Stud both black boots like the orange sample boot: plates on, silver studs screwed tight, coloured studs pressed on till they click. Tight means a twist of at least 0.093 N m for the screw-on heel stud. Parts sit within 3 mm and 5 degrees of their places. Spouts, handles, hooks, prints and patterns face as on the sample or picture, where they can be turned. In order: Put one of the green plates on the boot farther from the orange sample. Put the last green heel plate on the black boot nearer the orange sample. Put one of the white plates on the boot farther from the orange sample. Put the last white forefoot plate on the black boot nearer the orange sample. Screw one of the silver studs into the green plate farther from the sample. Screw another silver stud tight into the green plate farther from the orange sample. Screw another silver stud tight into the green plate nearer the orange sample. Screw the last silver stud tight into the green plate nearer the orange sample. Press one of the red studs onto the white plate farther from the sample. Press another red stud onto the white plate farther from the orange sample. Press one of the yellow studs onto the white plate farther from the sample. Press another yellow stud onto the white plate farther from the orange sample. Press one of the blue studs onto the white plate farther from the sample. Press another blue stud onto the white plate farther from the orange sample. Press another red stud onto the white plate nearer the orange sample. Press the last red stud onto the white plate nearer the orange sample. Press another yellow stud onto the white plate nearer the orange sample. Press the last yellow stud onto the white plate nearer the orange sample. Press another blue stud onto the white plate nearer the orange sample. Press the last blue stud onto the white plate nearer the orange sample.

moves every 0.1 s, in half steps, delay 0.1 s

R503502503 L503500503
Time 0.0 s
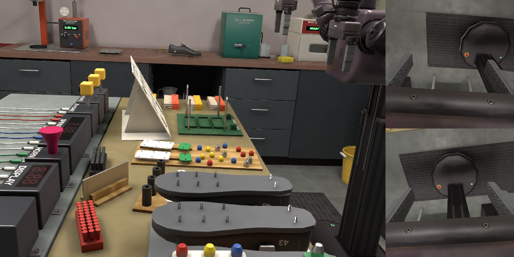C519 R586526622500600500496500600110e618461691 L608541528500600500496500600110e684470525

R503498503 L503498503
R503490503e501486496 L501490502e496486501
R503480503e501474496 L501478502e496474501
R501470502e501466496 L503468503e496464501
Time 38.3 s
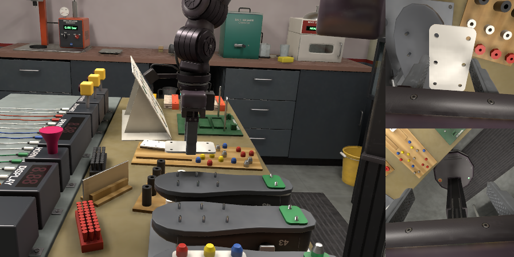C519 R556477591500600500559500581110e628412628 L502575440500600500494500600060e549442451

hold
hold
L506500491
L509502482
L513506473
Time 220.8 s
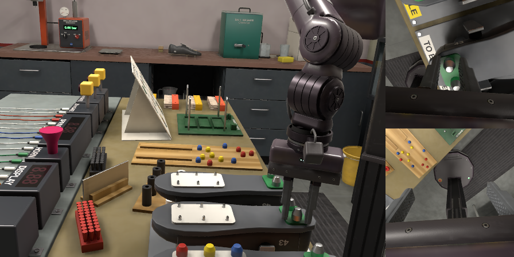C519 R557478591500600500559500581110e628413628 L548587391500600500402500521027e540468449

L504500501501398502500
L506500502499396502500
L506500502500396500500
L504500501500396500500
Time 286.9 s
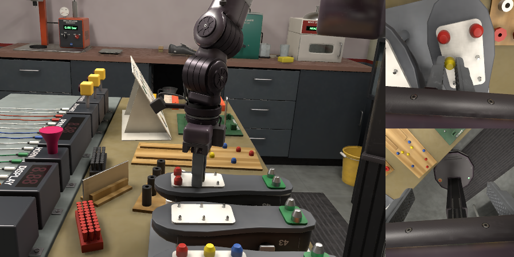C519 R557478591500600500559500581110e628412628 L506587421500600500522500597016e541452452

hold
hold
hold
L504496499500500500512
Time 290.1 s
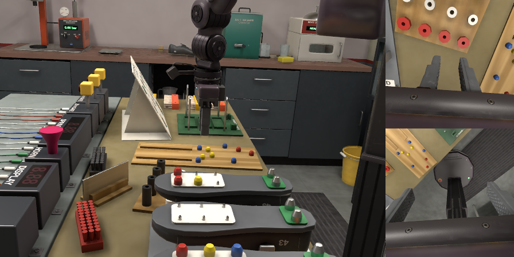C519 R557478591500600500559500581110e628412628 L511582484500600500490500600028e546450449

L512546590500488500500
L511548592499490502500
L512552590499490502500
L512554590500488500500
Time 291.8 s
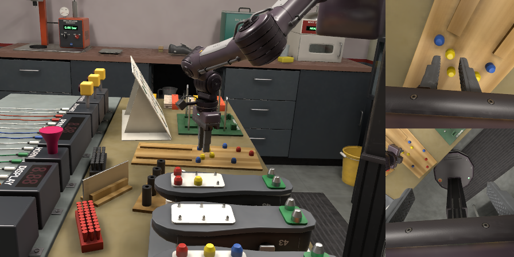C519 R556478591500600500559500581110e628412628 L514612531500600500464500593028e543518465

L502528499
L502530501
L502524501
L502514499
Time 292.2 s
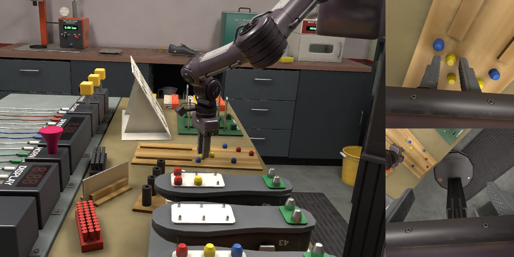C519 R556478591500600500559500581110e628412628 L514618531500600500464500593028e543520466

L504506499
L504502501
hold
L504500501500500500473
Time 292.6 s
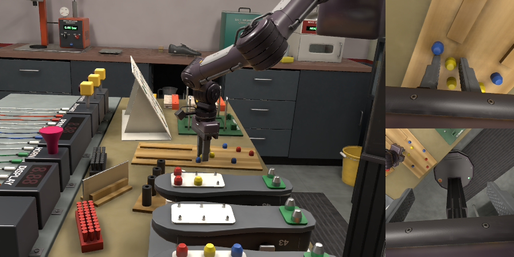C519 R557478591500600500559500581110e628412628 L514620531500600500464500593028e544521467

hold
hold
L502500499
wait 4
L504488499
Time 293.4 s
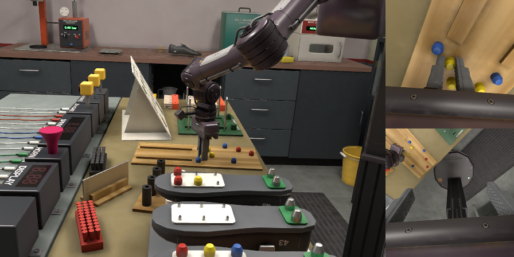C519 R557478591500600500559500581110e628412628 L514620531500600500464500593016e544521467

L502472499499502502500
L502458492
L502448484500502500500
L501440465500504500500
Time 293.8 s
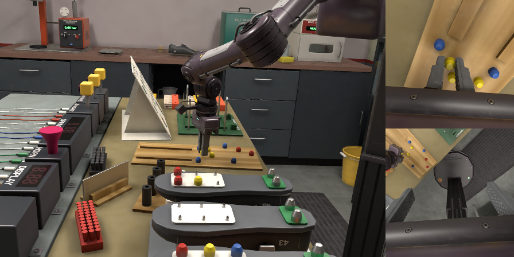C519 R556478591500600500559500581110e628412628 L514614530499600500465500594016e543519465

L498436444500504500500
L497442427500504500500
L496450414
L495458408500502500500
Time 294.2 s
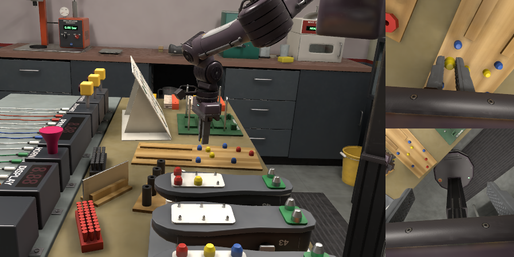C519 R556478591500600500559500581110e628412628 L513601518499600500468499595016e543505454

L496462406500504500500
L494464405500504500500
L492466403498504499500e495382503
L491470400499504502500
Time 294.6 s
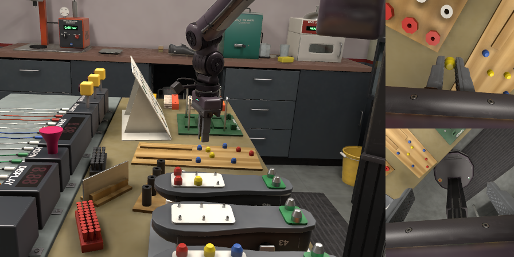C519 R557477591500600500559500581110e628412628 L512592498500600501470500595016e541474447

L491472400499504502500
L493474399500504500500
L493478399500504500500
L493482399499504502500
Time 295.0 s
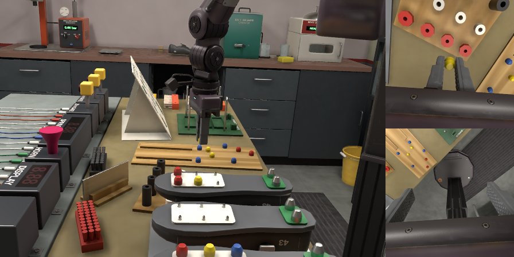C519 R557477591500600500559500581110e628413628 L509586476500600500473500596016e544451450

L495484401499504502500
L495486401498504499500
L497488402498504499500
L497492410e488514499
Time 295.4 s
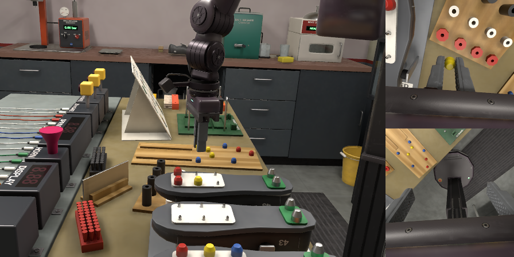C519 R557477591500600500559500581110e628413628 L507582453500600500476500597016e547444452

L497498418499504502500
L500506436500504500500
L502512453500504500500
L501512471
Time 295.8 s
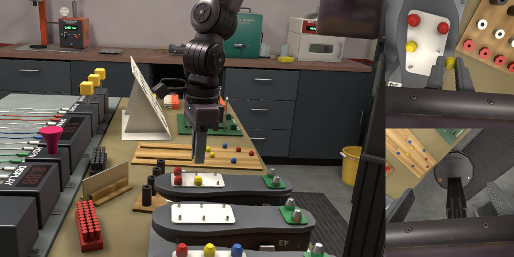C519 R556478591500600500559500581110e628412629 L506582435500600501478499598016e546444451

L504512486
hold
hold
L506500502500502500500
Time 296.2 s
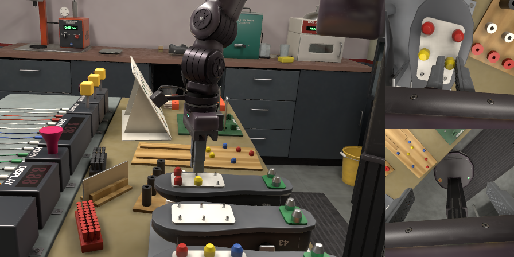C519 R556478591500600500559500581110e628412629 L506584431500600500479500598016e545447451

L504500501
hold
hold
L506504502
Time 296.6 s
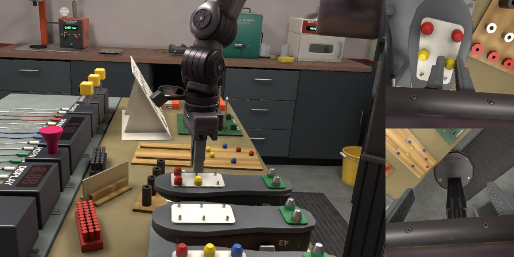C519 R557478591500600500559500581110e628412629 L506584431500600500479500598016e545447451

L505508503
L504508501
L504510501
L504514501
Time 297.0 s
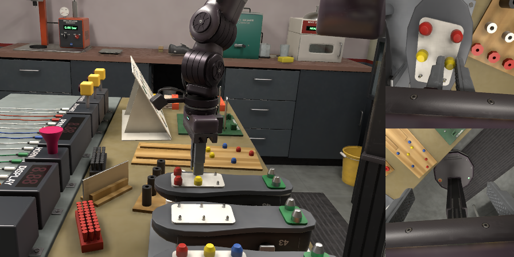C519 R557478591500600500559500581110e628412629 L506585431500600501479499598016e545448450

L504516499
L504512499
hold
hold
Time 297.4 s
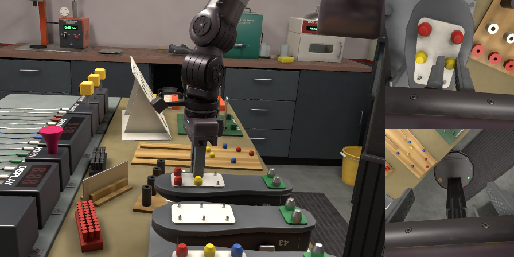C519 R557477592500600500559500581110e628412629 L506587431500600500479500598016e545450450

L504510501500500500500
hold
hold
L504504501
L504498501
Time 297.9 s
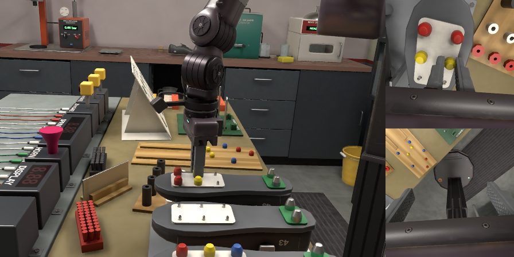C519 R557478591500600500559500581110e627412628 L506587431500600500479500598016e545450450

hold
hold
hold
L504496501499500502512
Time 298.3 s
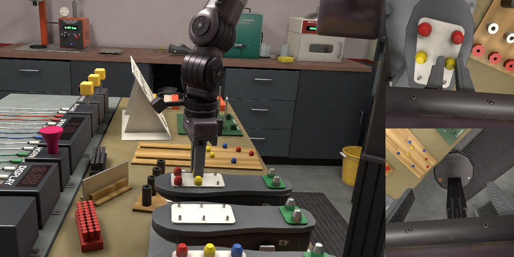C519 R556478591500600500559500581110e628412628 L506587431500600500479500598016e545450450

hold
hold
hold
hold
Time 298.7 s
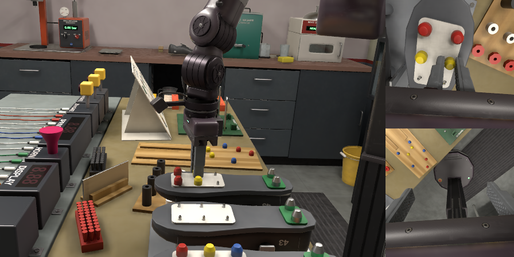C519 R556478591500600500559500581110e628412629 L506587431500600500479500598016e545449450

hold
L506494500500502500500
L504482499500504500500
L503466505500506500500
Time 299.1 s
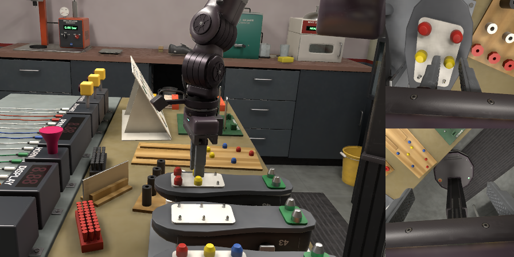C519 R557478591500600500559500581110e628412629 L506586432500600500479500598028e545449450

L505450512500508500500
L508450533500510500500
L510466565500510500500e493482519
L510492587498510499500
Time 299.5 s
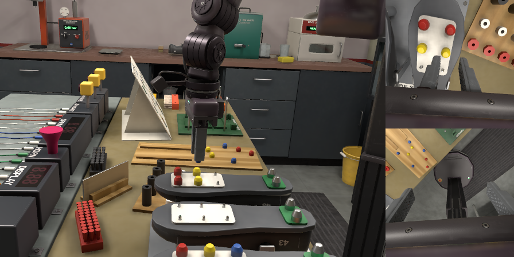C519 R556478591500600500559500581110e628412629 L506576435500600500485500599028e548440453

L509518598498510499500
L509536600500510500500
L509542598500510500500
L509544598500508500500
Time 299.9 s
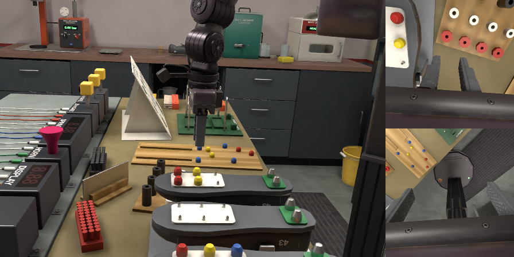C519 R557478591500600500559500581110e628413628 L507579456500600500492500600028e546440455

L509544598500508500500
L511544598500510500500
L511544600500510500500
L510544596500508500500
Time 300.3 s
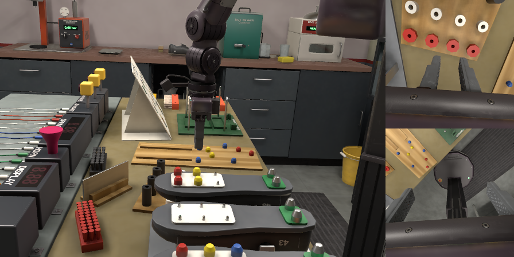C519 R556477591500600500559500581110e628413628 L508589478500600500499500600028e541455451

L511544594499508502500
L511544594499510502500e526690496
L509544598502510501500e520678528
L509542600502510501500e507648553
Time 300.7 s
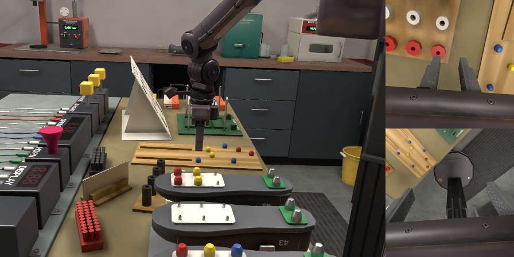C519 R556478591500600500559500581110e628412628 L509599499500600499506501600028e543487447

L510540589500510500500e498614564
L507536574500508500500
L508532556500508500500
L507524535499508502500
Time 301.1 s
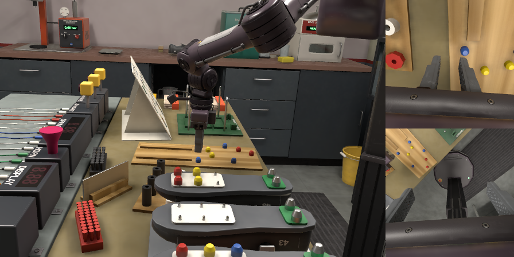C519 R556478591500600500559500581110e628412628 L510608519500600500513500599028e544512457

L506518518499506502500
L504512507
hold
hold
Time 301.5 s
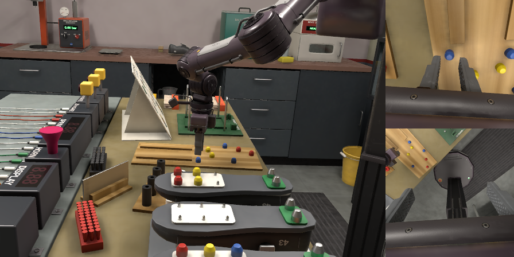C519 R557477591500600500559500581110e628412628 L510612525500600500517500598028e544517462

L502500499
hold
hold
L502508499
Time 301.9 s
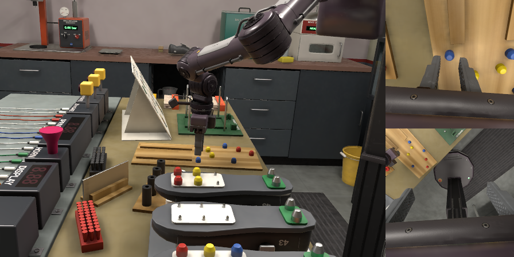C519 R556478591500600500559500581110e628412628 L510612524500600500517500598028e544517462

L502518499
L504528499
L504530499
L502524501
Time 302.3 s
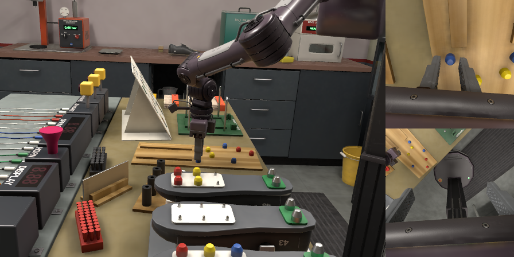C519 R557478591500600500559500581110e628412628 L510617524500600500517500598028e545518463

L502514501
L504506501
hold
hold
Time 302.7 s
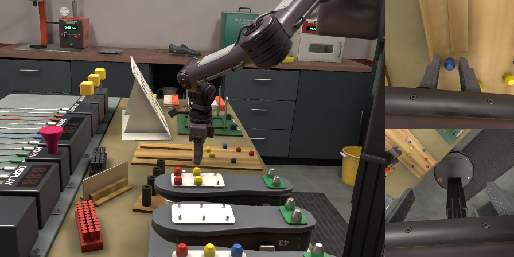C519 R556478591500600500559500581110e628412628 L510620524500600500517500598028e545520464

L502500499502500501473
hold
hold
L504500501
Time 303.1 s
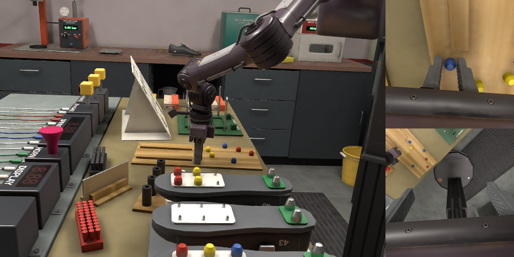C519 R557478591500600500559500581110e628412628 L510620524500600501517499598017e546520463

hold
hold
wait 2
L504490493
L504478485
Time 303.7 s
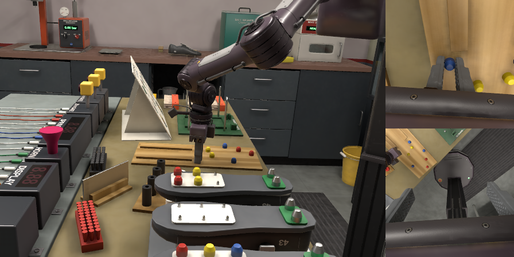C519 R556478591500600500559500581110e628412628 L510620524500600501517499598016e546520463

L504472470
L506470454
L506464437
L508460423
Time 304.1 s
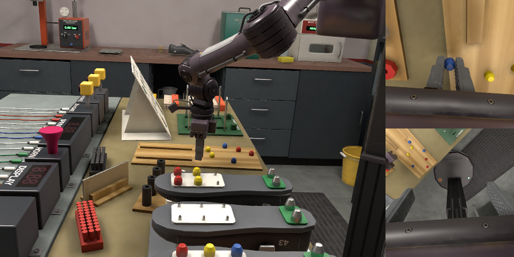C519 R556478591500600500559500581110e628412628 L511613516500600501517499598016e546513457

L508460415
L507460409
L506460406
L506460406
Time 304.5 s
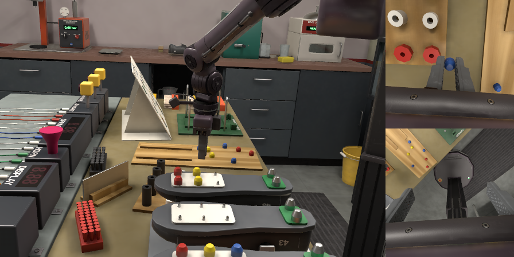C519 R557477591500600500559500581110e628412628 L512604497500600501517499599016e545491447

L505460408e476380519
L505460408e488402524
L504462408499502502500e494424523
L508466405
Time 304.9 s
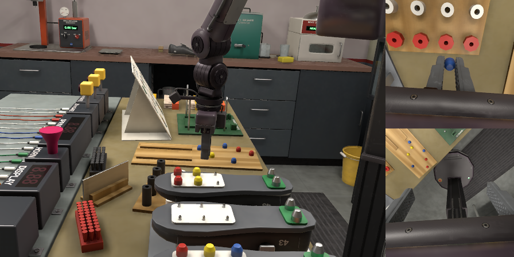C519 R556478591500600500559500581110e628413628 L513596477500600500517500599016e540461450

L508468405
L508468405
L508468405
L508470405
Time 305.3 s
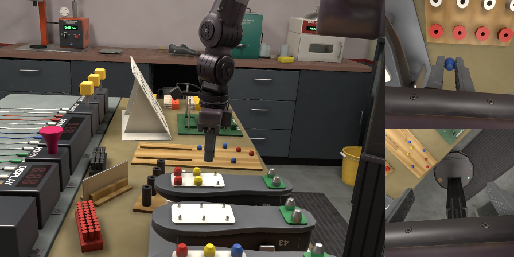C519 R557478591500600500559500581110e628412628 L514588455500600500518500598016e541446455

L508474405
L510476407
L510482414
L508490423
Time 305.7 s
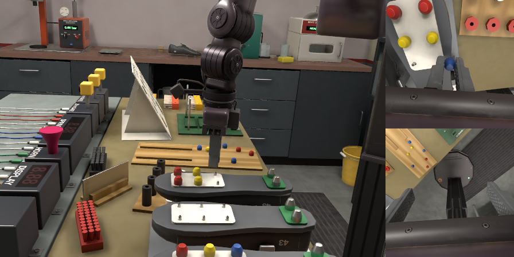C519 R557478591500600500559500581110e628412628 L515582434500600500518500598016e543442456

L508500440
L506508454
L505512472
L505512489
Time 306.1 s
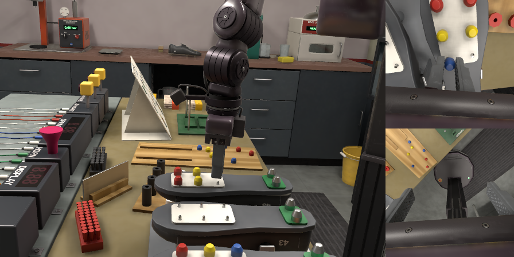C519 R557478591500600500559500581110e628412628 L516583422500600501518500598016e544445453

L506508500
L506504502
hold
hold
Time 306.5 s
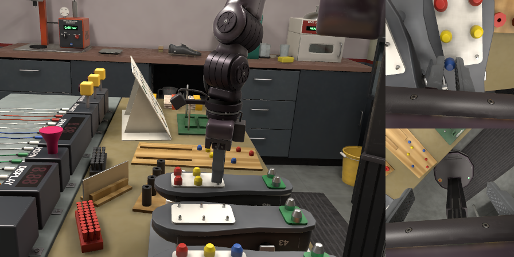C519 R557478591500600500559500581110e628412629 L516584421500600500518500598016e543446453

L506502502
L506506502
L506508502500498500500
L504510501
L504514501
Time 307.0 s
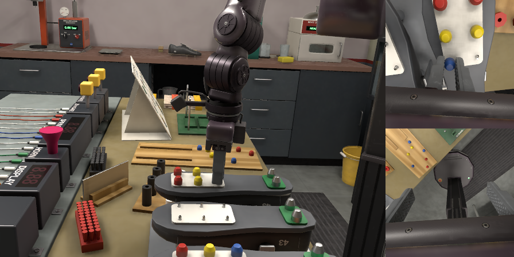C519 R556478591500600500559500581110e628412628 L516585421500600500517500599016e543447452

L504518499
L504512499e488528499
Le490524499
hold
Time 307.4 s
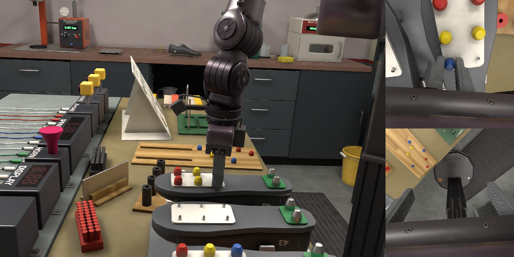C519 R557478591500600500559500581110e628412628 L516587422500600500517500599016e542449452

hold
L504504501
L504498501
L504496501
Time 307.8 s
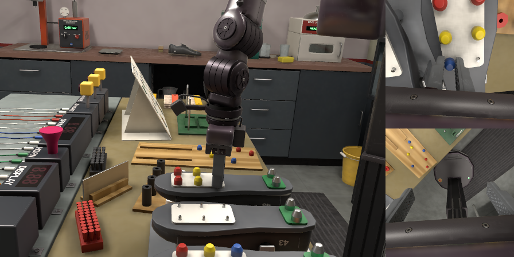C519 R557478591500600500559500581110e628413628 L516587422500600500517500599016e542449452

hold
hold
L504496499498502499511
hold
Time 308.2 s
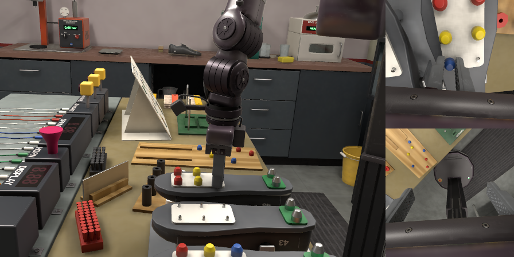C519 R556478591500600500559500581110e628413628 L516587422500600500517500599016e542449452

hold
hold
hold
hold
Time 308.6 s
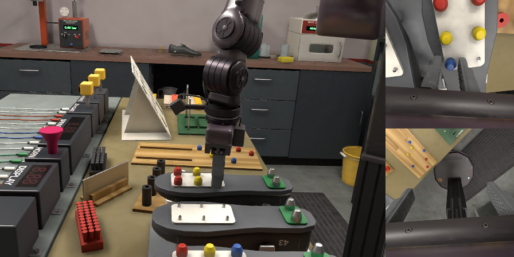C519 R556477591500600500559500581110e628412628 L516586421500600500517500598027e542448453

L506500502
L504488501
L503474503
L508458510
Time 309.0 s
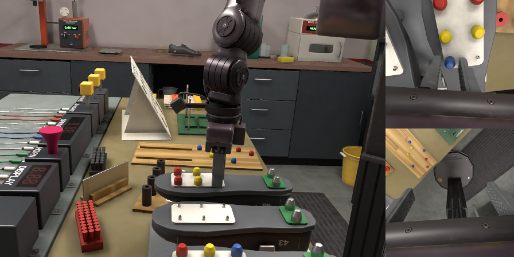C519 R556478591500600500559500581110e628413628 L516585421500600500517500598027e542447453

L511448521
L516456550
L521474578500502500500
L525500595e492490516
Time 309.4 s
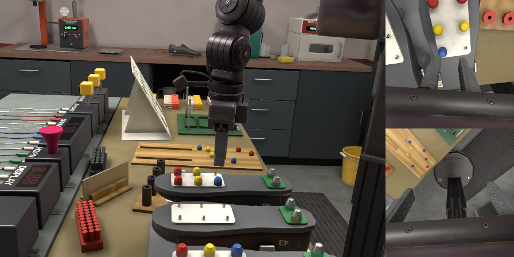C519 R557478591500600500559500581110e628413628 L517575427500600500517500598027e545437458

L525522600500502500500e483510508
L525536600e482524497
L526540598e482534489
L528540598e481542485
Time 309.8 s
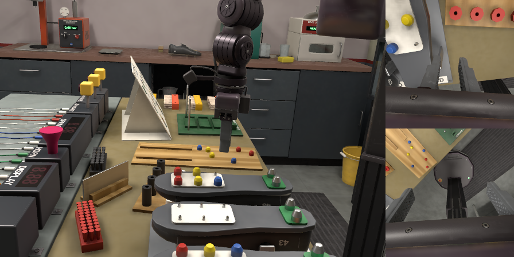C519 R556478591500600500559500581110e628413628 L522579449500600500519500598027e544435460

L527540600502502501500e480550480
L526540598e479562476
L526540598e482574473
L525540600
